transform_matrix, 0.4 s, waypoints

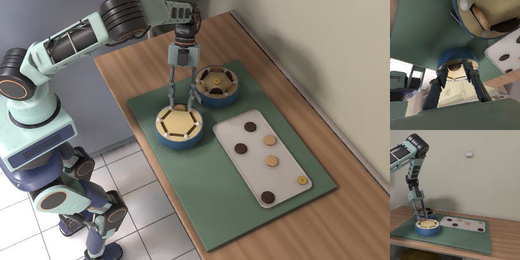R 435 -180 94, -38 -39 -84, 72 -70 0, 44. Camera -89 -897 1180, 36 45 -82, 79 -62 1
matrix: 0.585 0.717 -0.380 0.435 0.604 -0.698 -0.385 -0.180 -0.541 -0.004 -0.841 0.094; gripper: 0.044

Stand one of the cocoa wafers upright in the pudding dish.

matrix: 0.737 0.632 -0.238 0.443 0.558 -0.769 -0.313 -0.200 -0.381 0.098 -0.919 0.123
